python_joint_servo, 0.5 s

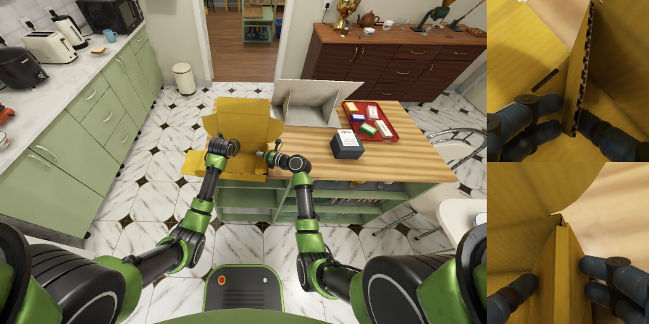R joints -1 5 103 53 -63 77, 649 -112 51, 71 14 -69, -4 -97 -24, 33, tips 0 -32 144, 12 17 143, -12 19 144. L joints -17 16 97 6 -66 135, 654 90 38, 36 28 -89, 61 -79 0, 6, tips 0 11 144, 12 -12 146, -12 -11 145. Torso joints 590. Base. Head 0 54. Camera 107 0 745, 58 0 -81, 0 -100 0
right.servo_j([-0.024, 0.080, 1.800, 0.931, -1.106, 1.342])
right.gripper.move(0.033)
right.move_thumb(0.000, -0.032, 0.144)
right.move_index(0.012, 0.017, 0.143)
right.move_middle(-0.012, 0.019, 0.144)
left.servo_j([-0.296, 0.274, 1.692, 0.096, -1.149, 2.350])
left.gripper.move(0.006)
left.move_thumb(0.000, 0.011, 0.144)
left.move_index(0.012, -0.012, 0.146)
left.move_middle(-0.012, -0.011, 0.145)
torso.move(0.590)
base.move(0.000, 0.000, 0.000)
head.move(0.001, 0.949)

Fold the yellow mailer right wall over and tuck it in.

right.gripper.move(0.031)
right.move_thumb(0.000, -0.033, 0.144)
right.move_index(0.012, 0.015, 0.143)
right.move_middle(-0.012, 0.017, 0.144)
left.gripper.move(0.000)
left.move_thumb(0.000, 0.006, 0.146)
left.move_index(0.012, -0.006, 0.147)
left.move_middle(-0.012, -0.009, 0.147)
